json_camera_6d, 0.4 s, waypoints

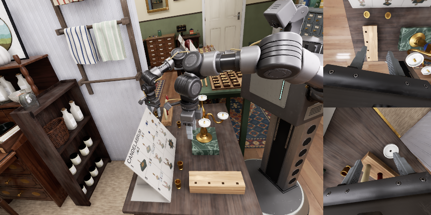R -47 42 1253, 19 85 50, -73 -22 64, 76. L 124 100 718, 16 84 52, 36 -54 76, 49. Base. Camera 780, -15 -85 -51
{"right": {"position": [-0.047, 0.042, 1.253], "rotation": [-0.655, 0.486, -0.579, -0.732, -0.219, 0.645], "gripper": 0.076}, "left": {"position": [0.124, 0.100, 0.718], "rotation": [-0.918, -0.073, 0.389, 0.364, -0.542, 0.757], "gripper": 0.049}, "base": [0.000, 0.000, 0.000]}

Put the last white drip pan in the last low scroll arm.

{"right": {"position": [-0.055, 0.053, 1.317], "rotation": [-0.830, 0.392, -0.396, -0.536, -0.365, 0.761], "gripper": 0.076}, "left": {"position": [0.125, 0.099, 0.718], "rotation": [-0.918, -0.073, 0.389, 0.364, -0.542, 0.757], "gripper": 0.049}, "base": [0.000, 0.000, 0.000]}
